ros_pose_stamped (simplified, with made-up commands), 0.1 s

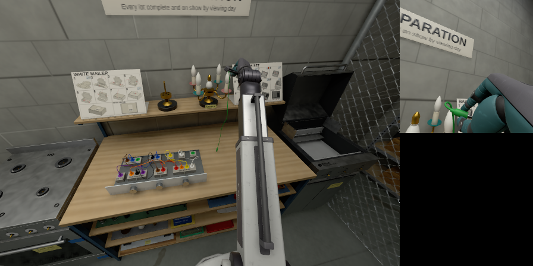R 776 -204 618, 82 8 -56, 51 -56 66, 0, tips 14 37 122, 17 59 122, 7 33 70, -8 29 65, -17 31 56. Base. Camera 38 150 825, 77 -18 -61, -23 -97 0
pose: {position: {x: 0.7760, y: -0.2041, z: 0.6182}, orientation: {x: 0.772, y: 0.430, z: 0.429, w: 0.185}}
gripper: {position: 0.0000}
thumb: {thumb_x: 0.0138, thumb_y: 0.0368, thumb_z: 0.1215}
index: {index_x: 0.0169, index_y: 0.0585, index_z: 0.1216}
middle: {middle_x: 0.0069, middle_y: 0.0326, middle_z: 0.0700}
ring: {ring_x: -0.0079, ring_y: 0.0287, ring_z: 0.0647}
little: {little_x: -0.0170, little_y: 0.0307, little_z: 0.0564}
base: {forward: 0.0000, left: 0.0000, turn_left: 0.000}

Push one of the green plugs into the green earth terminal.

pose: {position: {x: 0.7753, y: -0.2028, z: 0.6174}, orientation: {x: 0.772, y: 0.430, z: 0.429, w: 0.185}}
thumb: {thumb_x: 0.0159, thumb_y: 0.0470, thumb_z: 0.1180}
index: {index_x: 0.0182, index_y: 0.0491, index_z: 0.1187}
middle: {middle_x: 0.0069, middle_y: 0.0327, middle_z: 0.0701}
ring: {ring_x: -0.0081, ring_y: 0.0290, ring_z: 0.0636}
little: {little_x: -0.0166, little_y: 0.0307, little_z: 0.0569}
base: {forward: 0.0000, left: -0.0001, turn_left: 0.000}
